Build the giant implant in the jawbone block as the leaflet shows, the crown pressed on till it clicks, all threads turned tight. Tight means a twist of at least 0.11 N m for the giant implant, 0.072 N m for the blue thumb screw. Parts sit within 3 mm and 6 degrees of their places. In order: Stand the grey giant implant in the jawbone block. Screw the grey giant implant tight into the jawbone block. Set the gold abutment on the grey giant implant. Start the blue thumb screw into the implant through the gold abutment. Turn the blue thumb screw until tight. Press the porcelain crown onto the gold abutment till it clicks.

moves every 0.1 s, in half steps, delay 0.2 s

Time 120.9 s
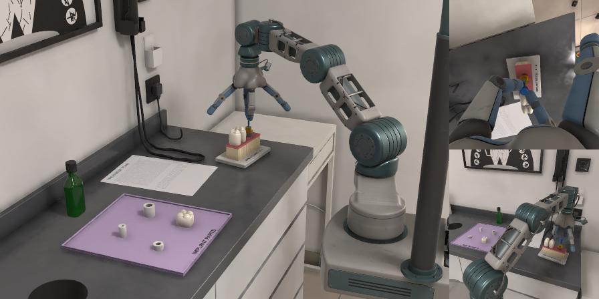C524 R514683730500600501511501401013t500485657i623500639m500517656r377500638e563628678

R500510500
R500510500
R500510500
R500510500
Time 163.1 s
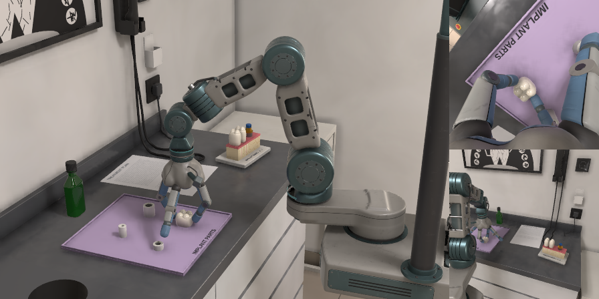C524 R470708612501600500406501533040t500473658i624500638m500531657r376500638e530605605

Rt500524486i496500504m500462478r504500504
Rt500532480i493500506m500451465r507500506
Rt500530481i493500505r507500506
R500500500i493500505m500452465r507500506
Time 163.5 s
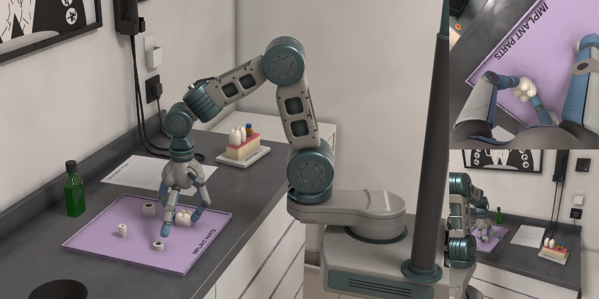C524 R469708612501600500406501533035t500476656i621500640m500530657r378500640e530605605

Rt500529482i493500505r507500505
Ri493500505r507500505
Ri493500505r506500504
Rt500528485i513500489r490500492
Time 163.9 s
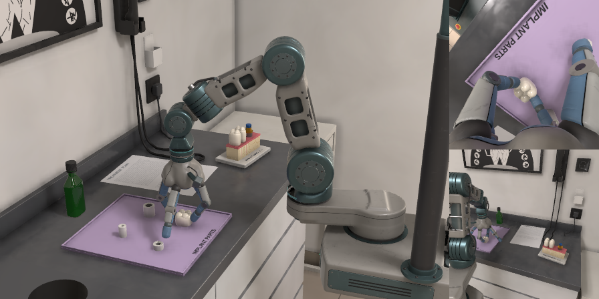C524 R469708612501600500406501533035t500476655i613500647m500530657r387500647e530605605

Ri514500489r489500491
Ri514500488
Ri507500493r491500492
hold
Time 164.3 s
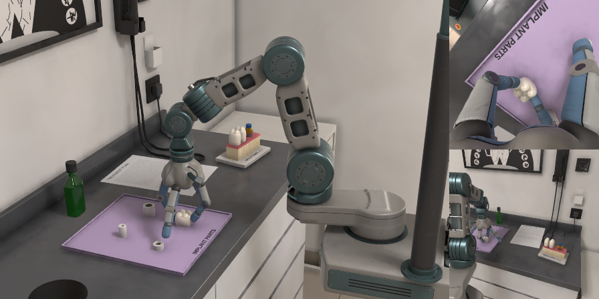C524 R469708612501600500406501533035t500476656i621500641m500530657r381500642e530605605

Ri502500498
hold
hold
hold
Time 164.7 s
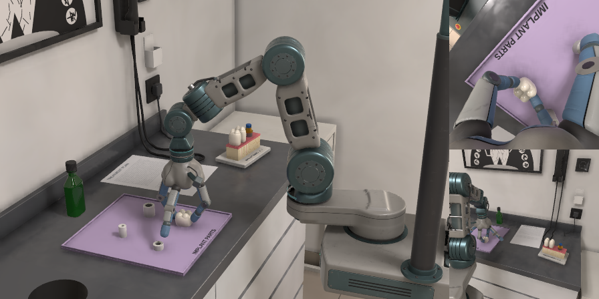C524 R469708612501600500406501533035t500476656i624500637m500529657r374500636e530605605

hold
R500488500
R500476500
R502456504500500503500
R505438512502502507500
R516424536504502517500
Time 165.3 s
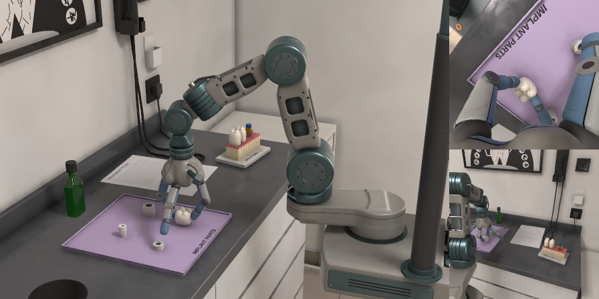C524 R469704612500600500406500533035t500476656i624500637m500529657r374500636e533604604

R524420560504502525500
R534430582507504528500
R539442594510506528500
R539456600512506522500
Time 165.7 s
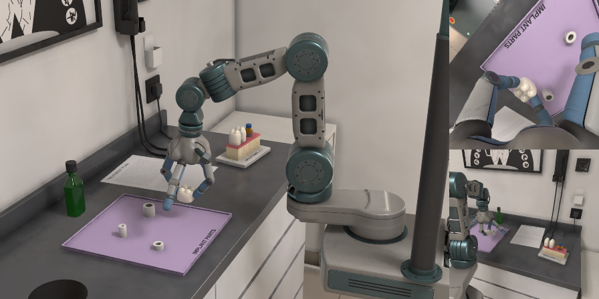C524 R473689621486599503407486534035t500476656i624500637m500529657r374500636e552603605

R541464604512506514500
R540474608510506507500
R540478608510506501500
R540482608508508497500
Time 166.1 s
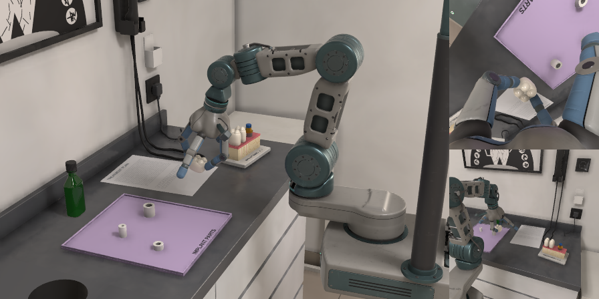C524 R481680643473595511412470536035t500476656i624500637m500529657r374500636e564604606

R540486608507508495500
R540488611505506497500
R541490613505506497500
R543494611507508495500
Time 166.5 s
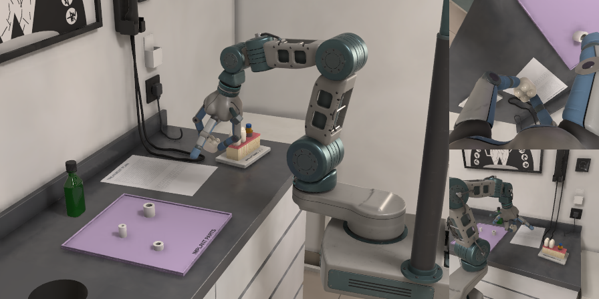C524 R489676666475595517413470539035t500476656i624500637m500529657r374500636e563603612

R540498608507508495500
R540500608505506497500
R541500613503506494500
R541502613497506489500
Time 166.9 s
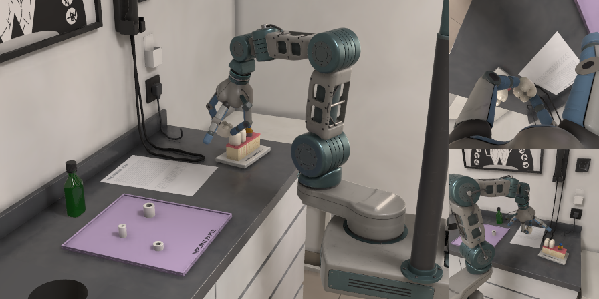C524 R498675689478595522414471542035t500476656i624500637m500529657r374500636e559603623

R538506610489506485500
R535510604485506484500
R533512595481506483500
R525512577481506485500
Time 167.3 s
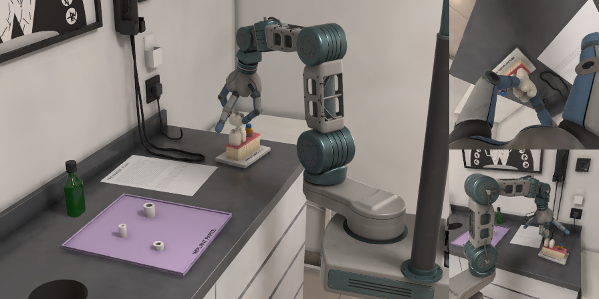C524 R507676713488598517413481546035t500476656i624500637m500529657r374500636e552605644

R519512560481504488500
R514510542487502491500
R508510526491500495500
R502506513496500496500
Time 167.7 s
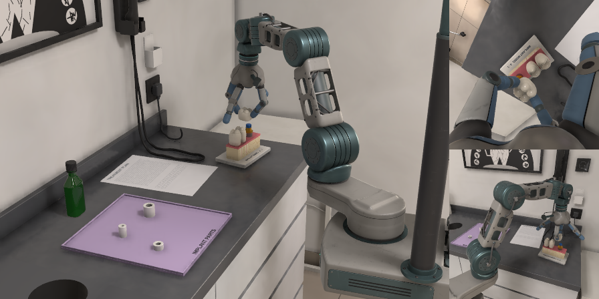C524 R513679727498600503414497551035t500476656i624500637m500529657r374500636e547613663

R503504505
hold
hold
hold
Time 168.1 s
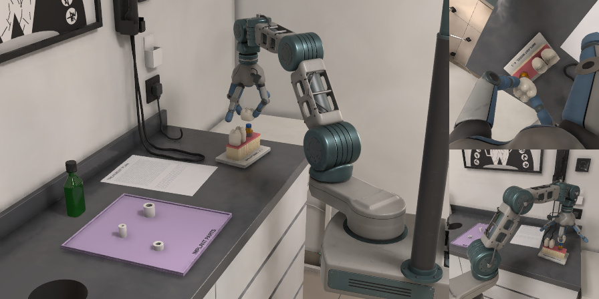C524 R514680730501600500414501551035t500476656i624500637m500529657r374500636e546616666

hold
R499502499
R501506499
R503510497500498500500
R503512497
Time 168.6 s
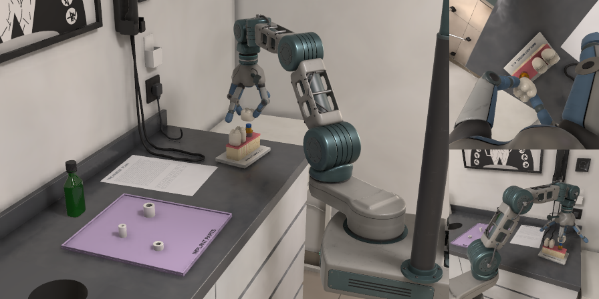C524 R513681730501600500414501551035t500476656i624500637m500529657r374500636e546615665

R501512499
R500510500
hold
hold
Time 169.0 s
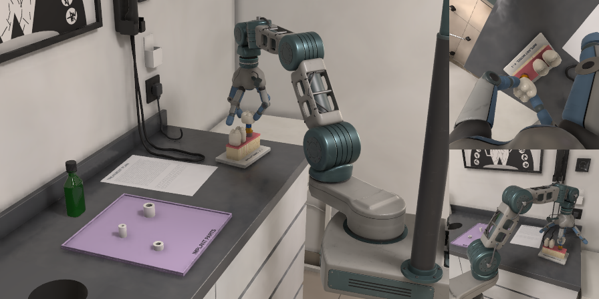C524 R514683729501600500413501550035t500476656i624500637m500529657r374500636e546615665

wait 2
R501502501
R503504500
R501508499
R500510500
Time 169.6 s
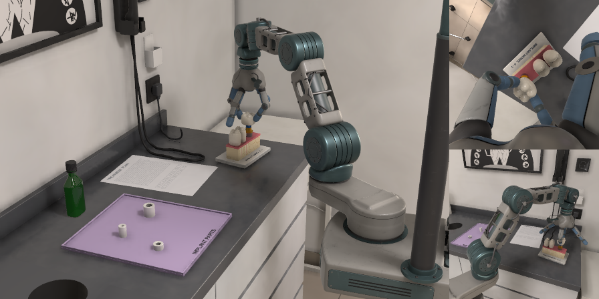C524 R514684729501600500413501550035t500476656i624500637m500529657r374500636e546615665

R500510500
R500510500
R500510500
R500510500
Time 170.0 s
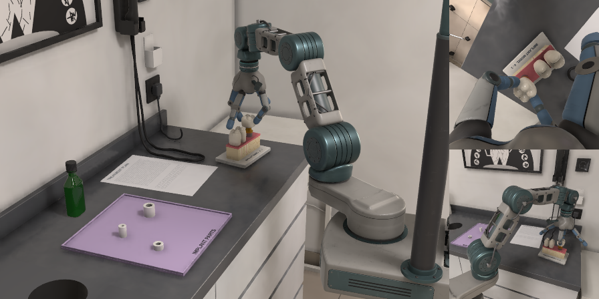C524 R514686729501600500413501550035t500476656i624500637m500529657r374500636e546615665

R500510500
R500508500
R500506500
R500504500
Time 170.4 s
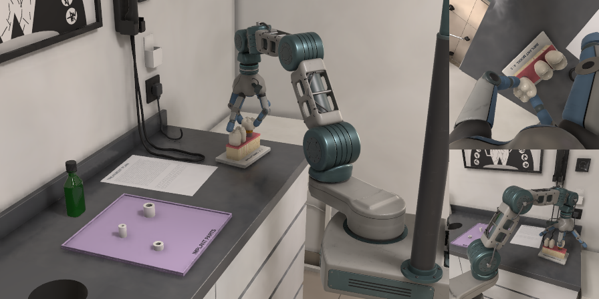C524 R514688730501600500413501550035t500476656i624500637m500529657r374500636e546615666

R500504500
R500504500
R500504500
R500504500
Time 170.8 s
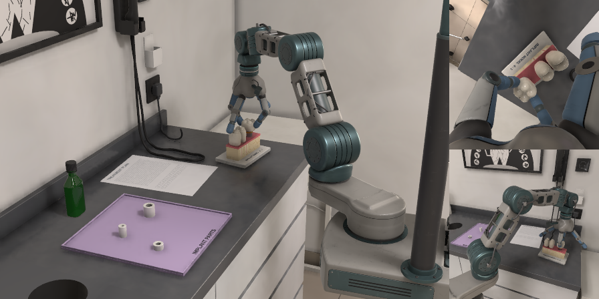C524 R514689730501600500413501550035t500476656i624500637m500529657r374500636e546615666

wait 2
R500506500
R500510500
R500514500499500501500
R500518500
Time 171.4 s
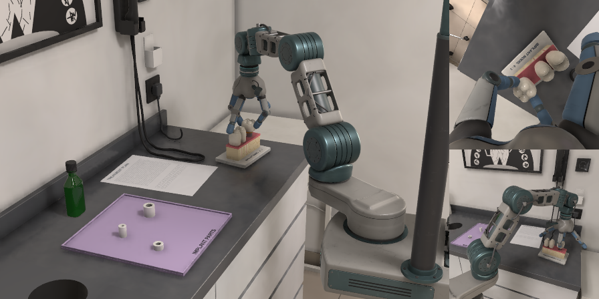C524 R514689730500600500413500550035t500475656i624500637m500529656r374500636e546615666

R500522500
R499526499499500499500
R499530499
R500532500
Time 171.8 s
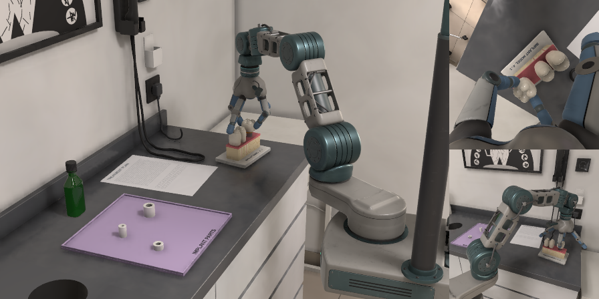C524 R514690730499600501413499550034t500475656i624500637m500529656r374500636e546615666

R499502501499500499500
hold
hold
hold
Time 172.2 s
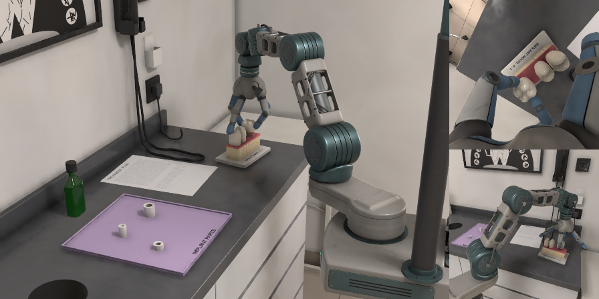C524 R514690730500600500413500550035t500475656i624500637m500529656r374500636e546615666

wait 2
R501502499
R501500499
R500498500
R500496500
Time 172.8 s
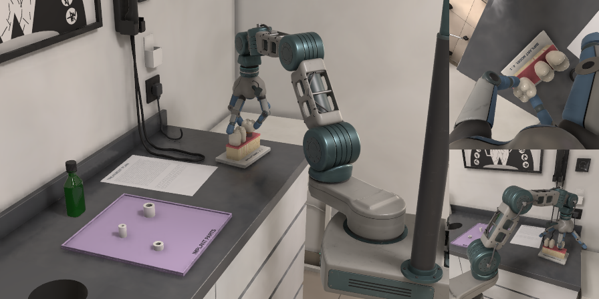C524 R514690730500600500413500550035t500475656i624500637m500529656r374500636e546615665

hold
R501496499500500500500
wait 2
R501498499t500516493i501500499m500473486r499500499
Rt500501500i501500500m500501500r500500499
Rt500498500i501500500m500502500r500500501
R500496500t500496500i499500500m500503500
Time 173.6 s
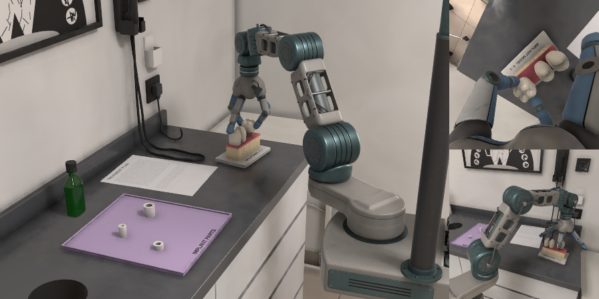C524 R514689730500600500413500550036t500475657i624500637m500529656r373500636e546615666

R500488500t500487500i499500501m500509500
R500478500t500473500m500524500r501500501
R500458500m500522500r502500502
R500442497503500503500t500485500m500514500
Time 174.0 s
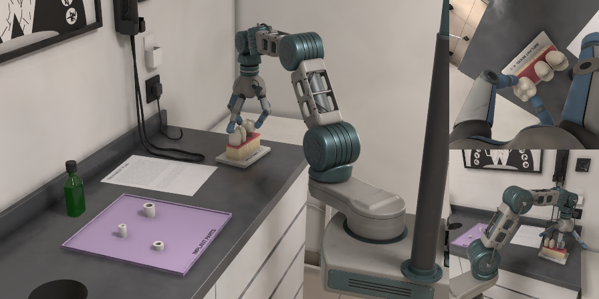C524 R514688729500600500413500550052t500466657i624500638m500536657r374500636e547615665

R506432487512500508500
R517430472522500512500
R525436455529500515500
R530448446531500517500
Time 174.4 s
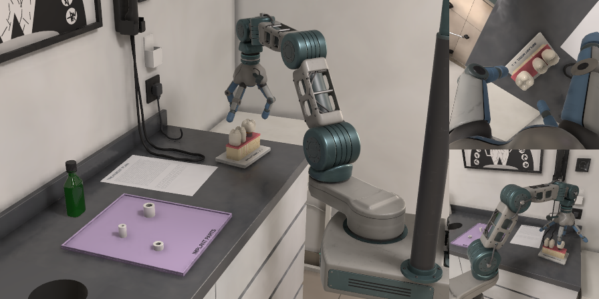C524 R515676728497600506414494550089t500446657i624500638m500554657r376500638e551609657

R530464446523500513500
R527476452515500508500
R518488465
R513494477501500501500
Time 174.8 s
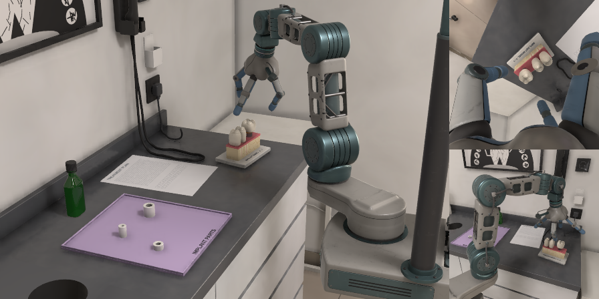C524 R521666718486596525415475547089t500446657i624500638m500554657r376500638e561603634

R508496488
R505498494
hold
hold
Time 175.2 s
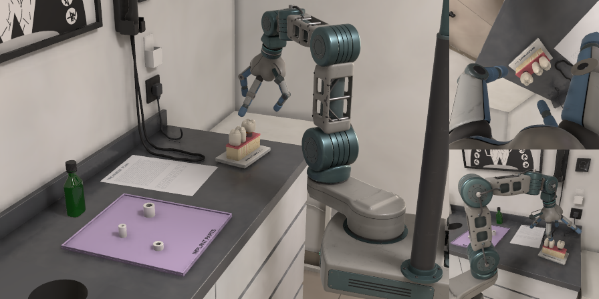C524 R523664713485595527415473546089t500446657i624500638m500554657r376500638e563602630

hold
hold
hold
hold
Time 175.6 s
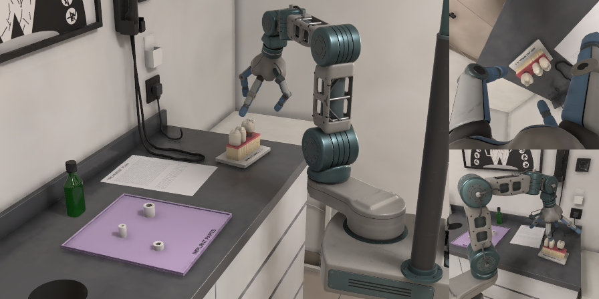C524 R523664713485595527415474546089t500446657i624500638m500554657r376500638e563602630

hold
hold
hold
hold
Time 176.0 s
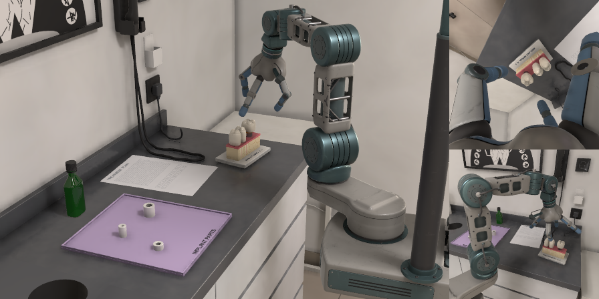C524 R523664713485595527415474546089t500446657i624500638m500554657r376500638e563602630

done
